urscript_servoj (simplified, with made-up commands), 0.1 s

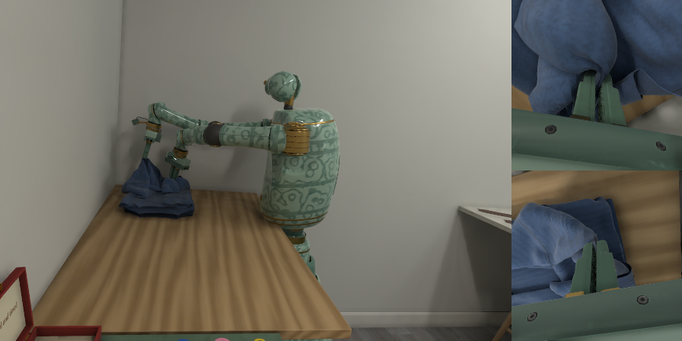R joints 87 7 -50 47 89 -119 -119, 686 -134 988, 21 3 -98, 14 -99 0, 3. L joints 96 -17 -103 48 109 -83 149, 560 -136 887, 22 -7 -97, 81 -54 22, 6. Torso joints 290. Base. Camera 304 1646 1319, -7 -98 -19, -99 5 11
right: servoj([1.5209, 0.1214, -0.8660, 0.8190, 1.5505, -2.0781, -2.0739])
right: rq_move(249)
left: servoj([1.6718, -0.3003, -1.8032, 0.8351, 1.9014, -1.4458, 2.5919])
left: rq_move(242)
set_torso([0.290])
set_base([0.000, 0.000, 0.0000])

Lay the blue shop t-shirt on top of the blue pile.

right: rq_move(243)
left: servoj([1.6727, -0.3009, -1.8030, 0.8366, 1.9024, -1.4472, 2.5944])
left: rq_move(229)
set_base([0.000, 0.000, -0.0002])
